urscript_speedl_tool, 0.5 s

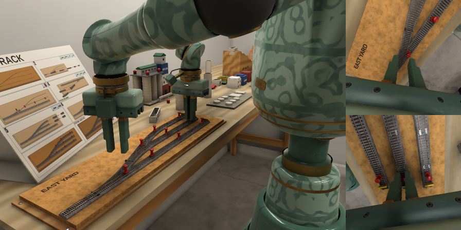R 48 295 880, -1 100 0, -84 -1 54, 9. L -123 248 550, 0 100 0, 97 0 -23, 21. Base. Camera 318, -1 31 95, 100 3 0

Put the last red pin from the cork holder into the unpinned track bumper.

speedl(in_tool([0.002, -0.001, -0.051, -0.01, -0.01, 0.00]), a=5) # right
rq_move(210) # right
speedl(in_tool([0.001, 0.000, -0.128, 0.00, 0.00, 0.00]), a=5) # left
rq_move(82) # left
set_base([0.000, 0.000, 0.000])
